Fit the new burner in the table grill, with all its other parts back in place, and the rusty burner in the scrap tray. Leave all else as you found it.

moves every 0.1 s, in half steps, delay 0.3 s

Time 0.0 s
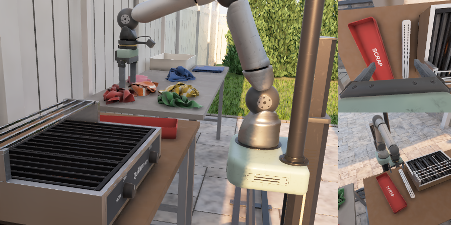C515 R465562570500600500479500402110e551478557

hold
R500496500
R500484500e500484500
R500470500e500468500
R500460500e500460500
R500452500e502458500
R500450500e502458500
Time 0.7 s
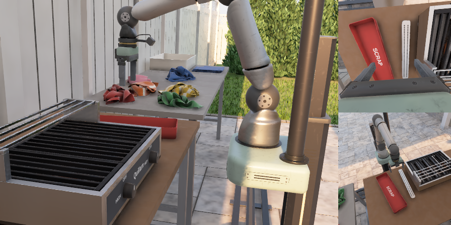C515 R465559570500600500479500402110e552477557

R500458500e500460500
R500460500e500460500
R500462500e500460500
R500460500e500460500
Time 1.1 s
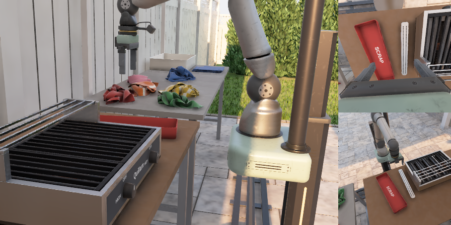C515 R465548570500600500479500402110e552468557

R500462500e500460500
R500462500e500460500
R500462500e500460500
R500470500e498462500
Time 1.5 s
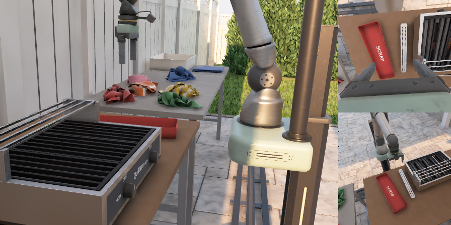C515 R465539570500600500479500402110e552459557

R500482500e496470500
hold
hold
hold
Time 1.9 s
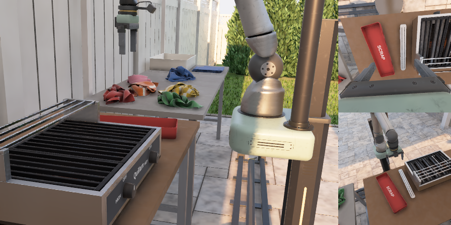C515 R465532570500600500479500402110e552450557

hold
hold
R499500488
R498504472
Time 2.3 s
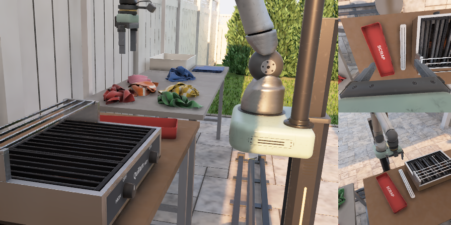C515 R465532570500600500479500402110e551448557

R496506446
R494508424
R493510408
R493512400
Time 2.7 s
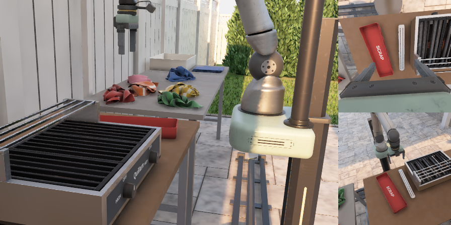C515 R465532566500600500479500402110e551448556

R493512398
R493512398
R492512396500502500500
R493512398
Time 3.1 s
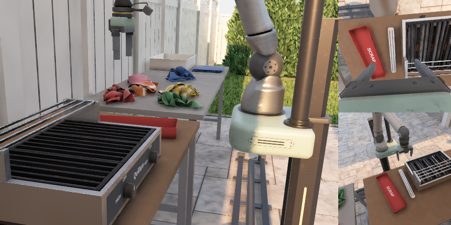C515 R464535545500600500479500402110e550449552

R495512398
R495512398
R492512396
R492512396
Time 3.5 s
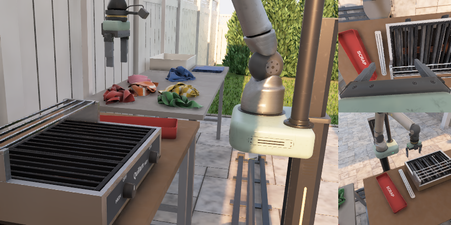C515 R462537522500600500478501402110e546451545

R493514398
R493512400
R493512406
R494510414
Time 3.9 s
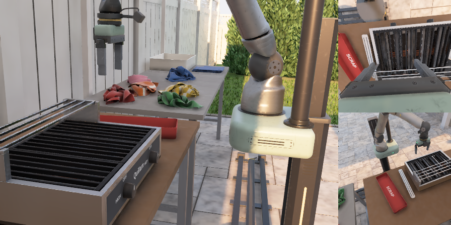C515 R461540498500600500478501402110e540455537

R495508432
R497506452
R498504472
R499502486
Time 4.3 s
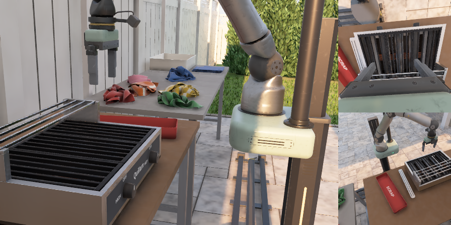C515 R459543478500600500478501402110e534461527

hold
R500500500500502500500
hold
hold
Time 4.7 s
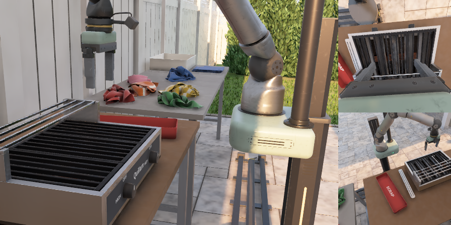C515 R459543473500600500478500402110e532464523

hold
R494512502500500502500
R486526503500500504500
R476548506500500506500
R467568508503500510500
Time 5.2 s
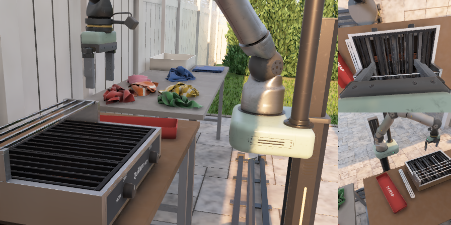C515 R459543473500600500477500403110e532464523

R461582509503500512500
R459590509503500512500
R459594511503500512500
R463594511503500512460
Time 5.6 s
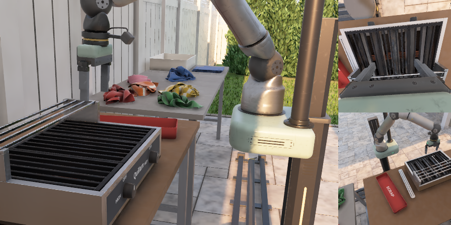C515 R454554474495600501477500403110e529468521

R470586506501500510460
R478576506501500508460
R488558503500500504476
R496540500500500502500
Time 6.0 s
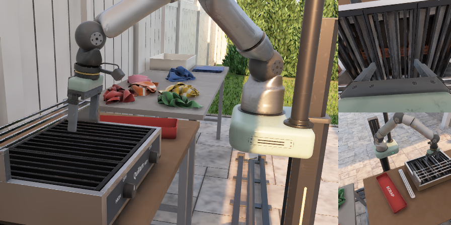C515 R445574476487599504477501403096e522476517

R498522500
R500508500
hold
R500500500500500500460
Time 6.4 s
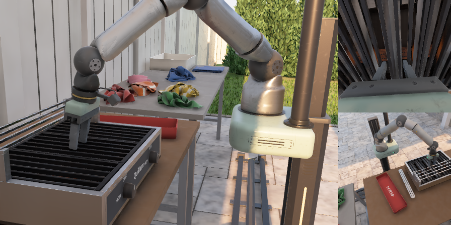C515 R442588477483599504477500403046e518482514

R500500500500500500460
R500500500500500500490
R500500500500500500490
R500500500500500500490
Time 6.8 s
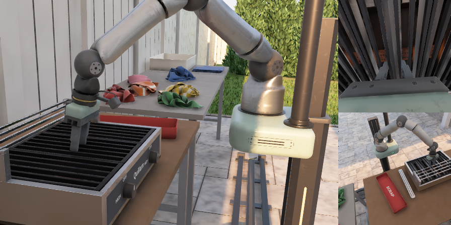C515 R442589477483598504477500403035e517483514

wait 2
R500490500
R500480500
R500466500
R498458500
R500460500
hold
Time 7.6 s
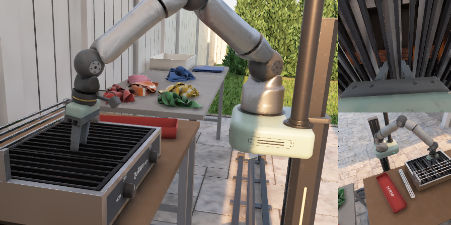C515 R442588477484599504477500403036e518482514

hold
hold
R500490500
hold
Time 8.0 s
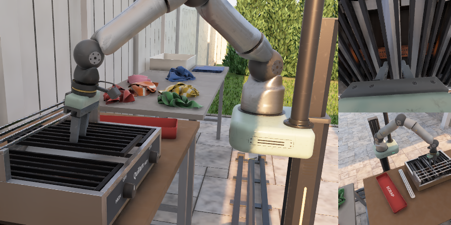C515 R442583477483599504477500403036e519480515

hold
hold
R514490497500498502500
R530490494500496502500
R551488488500492500500
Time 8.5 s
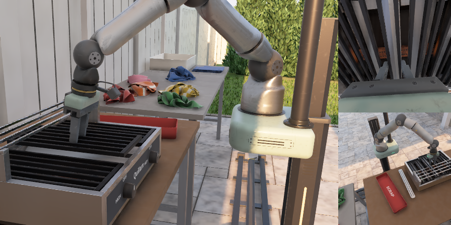C515 R442583477483599504477500403036e519480515

R571486483500488500500
R589482477500480500500
R595476477500476500500
R587470482500472498500
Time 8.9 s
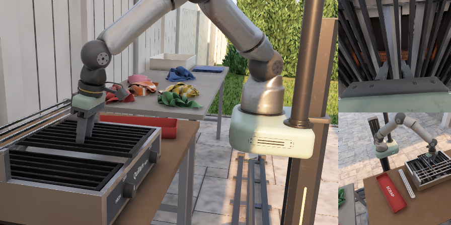C515 R448583476483598503480500402036e523476515

R575464484502468498500
R557458488502466500500
R539456491500468502500
R522456494500468500500
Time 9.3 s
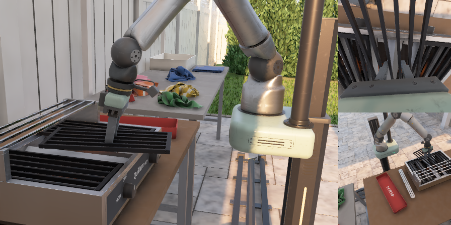C515 R467580471482598500499500400036e533466517

R506456500500468500500
R487460509500468500500
R471466518498468502500
R456472523498468502500
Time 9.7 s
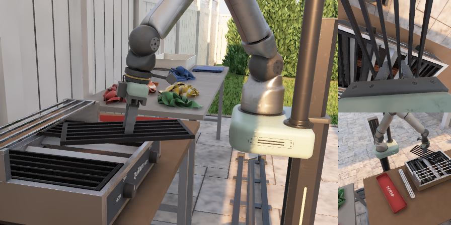C515 R477572469483599496526500404036e539460522

R444476526500468502500
R436480531500470500500
R430480535500470500500
R425482538500468502500
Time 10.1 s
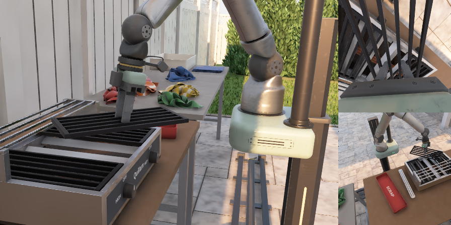C515 R471566472485598491552500415036e536459529

R421484538498468502500
R415488540498470502500
R413488544500470502500
R411488543500470502500
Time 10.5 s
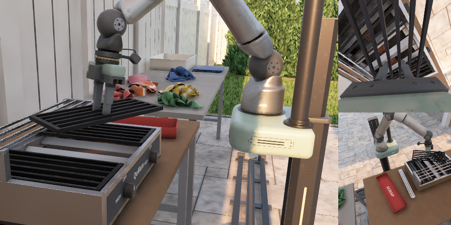C515 R456564479489599488573500432036e526464535

R411490543498470502500
R413492542498472502500
R417494540498476502500
R432498531498480502500
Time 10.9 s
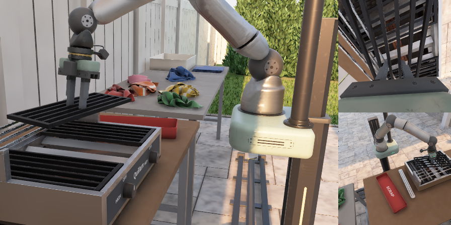C515 R436563488493599486588500453036e514475541

R449506522498486502500
R473512512498494502500
R488512505500498502500
R498504502
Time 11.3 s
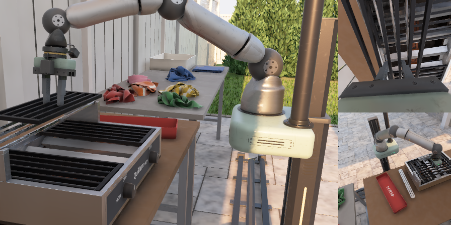C515 R418564497496599484596499473036e502491543

hold
hold
hold
R502502500500500500510
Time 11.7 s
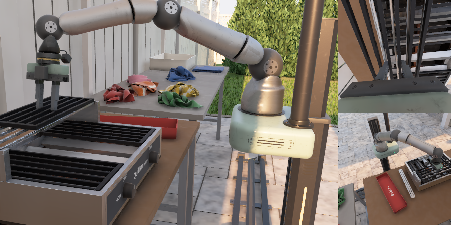C515 R414568498496598483597500477036e500497543

hold
R502502500500500500500
hold
R500502500
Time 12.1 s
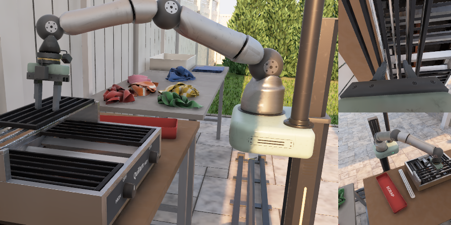C515 R415568498496598483597500477046e500497543

hold
hold
hold
R500490500
R502478500
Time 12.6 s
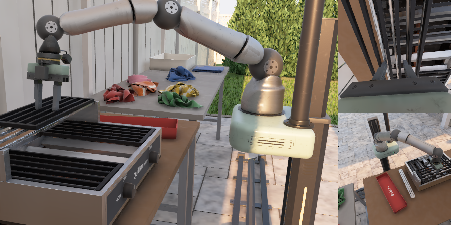C515 R415569498496598483597500476046e500497543

R505470492500506502500
R511472481498512502500
R520478468498520502500
R525484460498528502500
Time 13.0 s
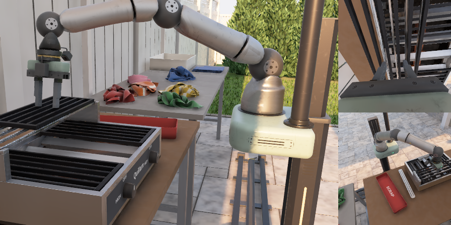C515 R415565498496598483597500476046e500496543

R529490454498534504500
R531498452498536504500
R532500450498534502500
R532502450498534502500
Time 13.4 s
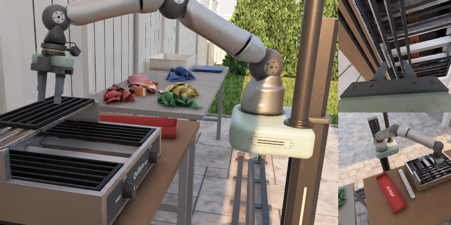C515 R419561490490598483591502459046e504489541

R532504450496534504500
R532506450496534504500
R532506450498536504500
R532508450498536504500
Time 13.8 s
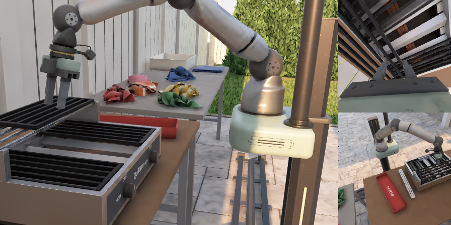C515 R427561479484598485577503436046e510481534

R533508451498534504500
R531510452498534504500
R532508450496534504500
R533508451496534502500
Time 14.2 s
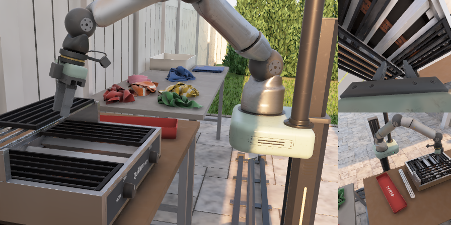C515 R434563468477597489556504417046e517477525

R533510451498536502500
R532512450498536504500
R535512451498534504500e523510456
R533512453498534504500
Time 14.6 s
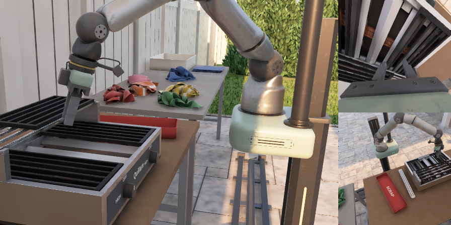C515 R441565457472596494532503405046e523476515

R531514452498536504500
R533514451498534504500
R531514458496530502500
R527516464496528502500
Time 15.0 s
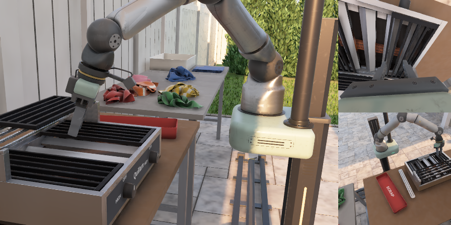C515 R449568446468595501505502400046e529478505

R520516470498522502500
R513514479500514502500
R507510489
R502504498500502500500
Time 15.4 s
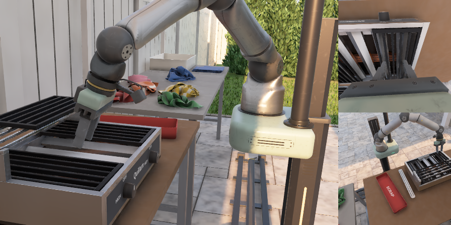C515 R455571437467594506482500402046e533483495

R500502500
hold
hold
hold
R490502503
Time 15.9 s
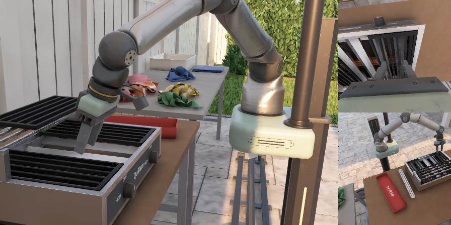C515 R457573435467594508477500403046e534485492

R478504506
R459510509
R441514514
R427524519
R423532520
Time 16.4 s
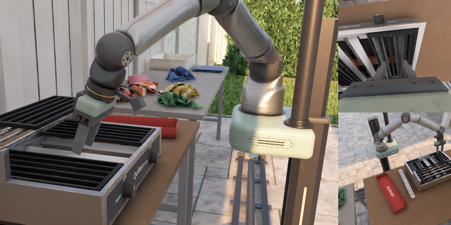C515 R454574436467594508477500403046e533487492

R437540515
R457546509
R478540504
R494532500
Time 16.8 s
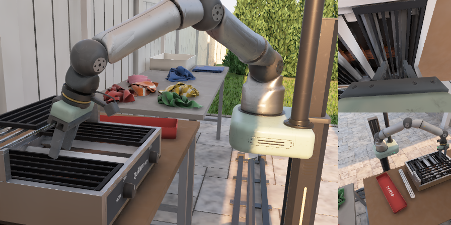C515 R439579439467594508477500403046e523498493

R500518500
R500510500
hold
hold
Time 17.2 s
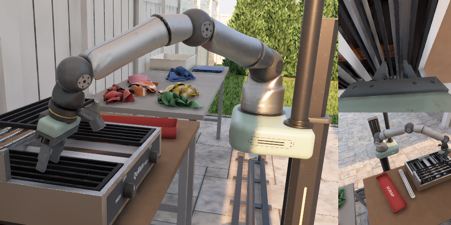C515 R433587441467594508477500403046e519507492

R500500500500500500460
R500500500500500500460
R500500500500500500465
hold
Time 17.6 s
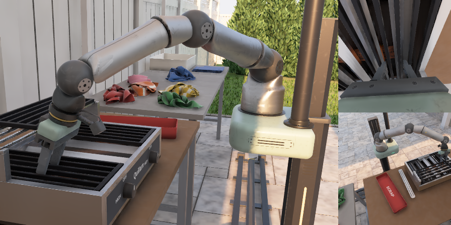C515 R433589441467594508477500403046e519507492

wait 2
R502490502
R502478506
R503466510
R501456510
R502458506
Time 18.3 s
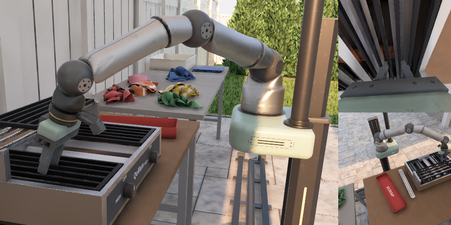C515 R433589441467594508477500403036e519507492

hold
hold
hold
hold
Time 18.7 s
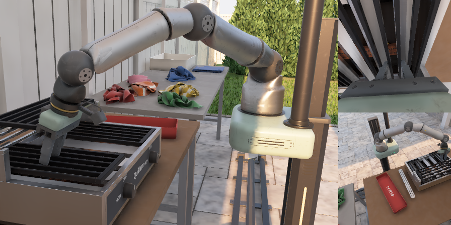C515 R434583443467594508477500403036e520502494

hold
hold
hold
R502488502500500502500
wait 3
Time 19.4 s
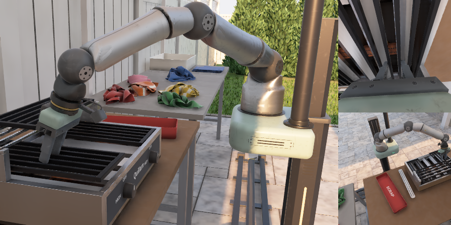C515 R434583443467594508477500403036e520502494

R516490501500498502500
R532490502500496502500
R558488504500492500500
R579486506500488500500
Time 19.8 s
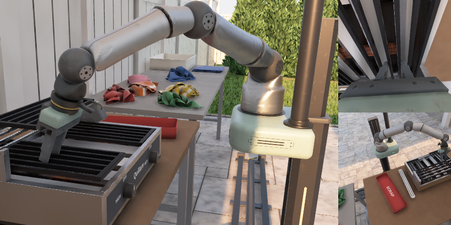C515 R434583443467594508477500403036e520501494

R597480509500482500500
R603476511500478500500
R597470513500474500500
R587462514502470500500
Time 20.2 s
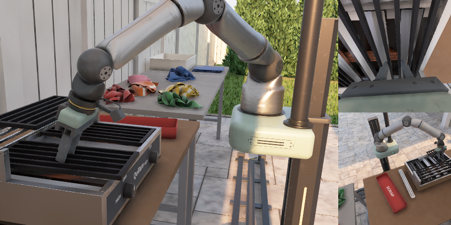C515 R445582443466594505484500401036e527489495

R565452513502468500500
R541448513500466500500
R521446516500466500500
R507448518500468500500
